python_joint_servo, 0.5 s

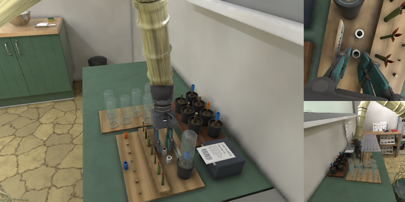R joints 126 22 -3 108 -49 -29 -23, 634 -433 47, -13 -16 -98, -77 64 0, 28. Torso joints 720. Base. Camera 133 -760 644, 66 51 -55, 62 -79 1
arm.servo_j([2.192, 0.379, -0.049, 1.882, -0.860, -0.505, -0.399])
arm.gripper.move(0.028)
torso.move(0.720)
base.move(0.000, 0.000, 0.000)

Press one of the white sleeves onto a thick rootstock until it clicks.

arm.servo_j([2.182, 0.380, -0.046, 1.878, -0.867, -0.499, -0.392])
arm.gripper.move(0.000)
